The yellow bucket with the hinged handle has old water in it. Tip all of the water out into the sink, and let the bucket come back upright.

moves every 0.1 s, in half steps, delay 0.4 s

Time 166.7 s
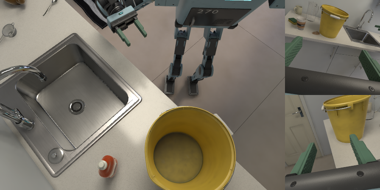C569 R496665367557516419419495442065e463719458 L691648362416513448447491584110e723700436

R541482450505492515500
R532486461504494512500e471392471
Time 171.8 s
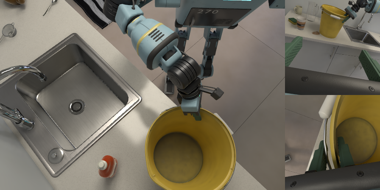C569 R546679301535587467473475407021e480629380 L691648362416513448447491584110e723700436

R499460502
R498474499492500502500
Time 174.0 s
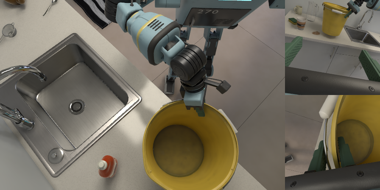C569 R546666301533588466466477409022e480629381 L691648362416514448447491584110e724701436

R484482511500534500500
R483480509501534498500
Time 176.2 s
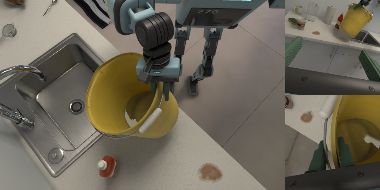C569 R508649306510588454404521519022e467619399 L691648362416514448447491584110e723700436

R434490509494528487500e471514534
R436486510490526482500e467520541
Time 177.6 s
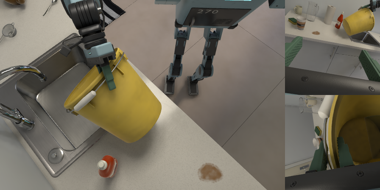C569 R472647314527558424449576540020e443644428 L691648362416514448447491584110e723700436

R482510515489500487500
R484508516489500487500
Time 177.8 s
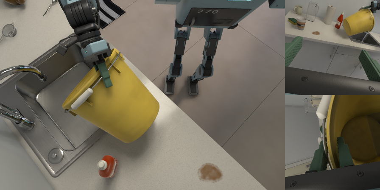C569 R470648316530554422453580537020e442648431 L691648362416514448447491584110e723700436

R483510518489500487500
R483510518491500488500
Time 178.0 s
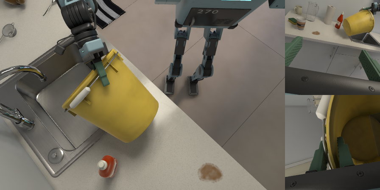C569 R467650318534548419459585532020e441652434 L691648362416514448447491584110e723700436

R481510517489500487500
R482510515489500484500
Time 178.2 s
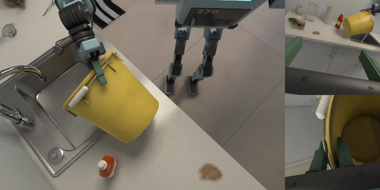C569 R466651319536544418461587530020e440655437 L691648362416514448447491584110e723700436

R481510517489502484500
R481508517489502487500
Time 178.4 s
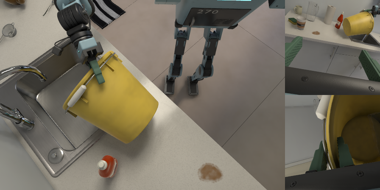C569 R464652320538540416465590527020e440659439 L691648362416514448447491584110e723700436

R483506518489500487500
R481502517489500484500
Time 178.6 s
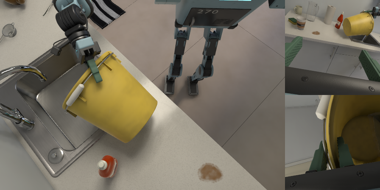C569 R462654322539536415469592524020e440662442 L691648362416514448447491584110e723700436

R480498518489500484500
R480494518488500486500
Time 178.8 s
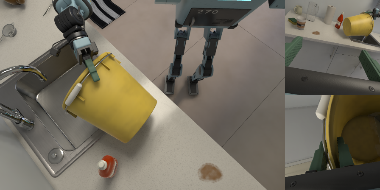C569 R460656323540531414473594521020e440665445 L691648362416514448447491584110e723700436

R480492518486500485500
R476490521487502483500
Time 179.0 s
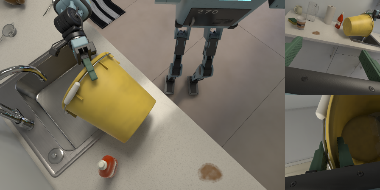C569 R458657325542526413477596518020e440668447 L691648362416514448447491584110e723700436

R474488524487502483500
R471488525485500482500
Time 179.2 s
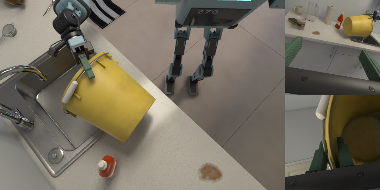C569 R455657327543522412482597515020e440670449 L691648362416514448447491584110e723700436

R469490525483500481500
R472490523486500485500
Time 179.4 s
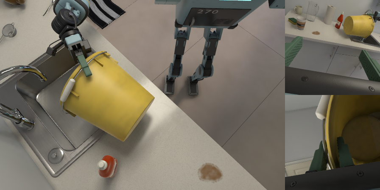C569 R453657329544515412487599510020e441673451 L691648362416514448447491584110e723700436

R477494519489500487500
R485496514493500489500
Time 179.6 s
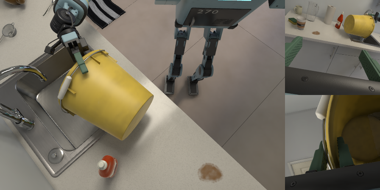C569 R449656332545507411494600505020e441677453 L691648362416514448447491584110e723700436

R492498509493500491500
R497498505
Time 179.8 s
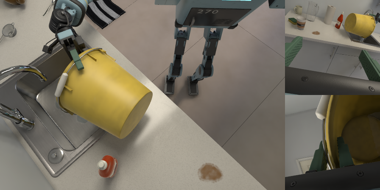C569 R446655334545501411499600501020e442680454 L691648362416514448447491584110e723700436

R499498502
hold
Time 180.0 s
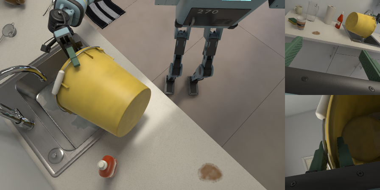C569 R444655336545497411503600498020e443682455 L691648362416514448447491584110e723700436

hold
hold
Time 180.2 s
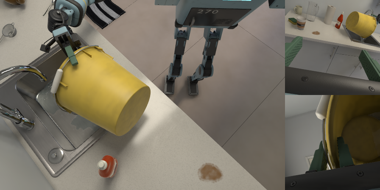C569 R443655336545495411505600496020e443683455 L691648362416514448447491584110e723700436

hold
R501496503
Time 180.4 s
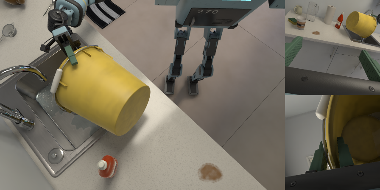C569 R443655337545495411505600496020e443683455 L691648362416514448447491584110e723700436

hold
hold
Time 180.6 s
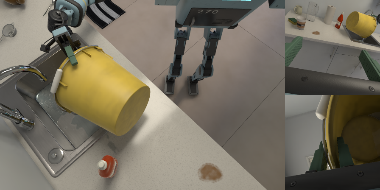C569 R443655336545495411505600497020e443683455 L691648362416514448447491584110e723700436

hold
hold
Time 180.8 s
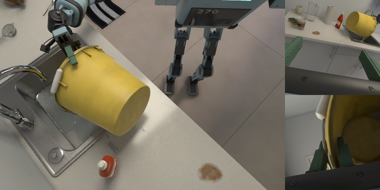C569 R443655337545495411505600497020e443683455 L691648362416514448447491584110e723700436

hold
hold
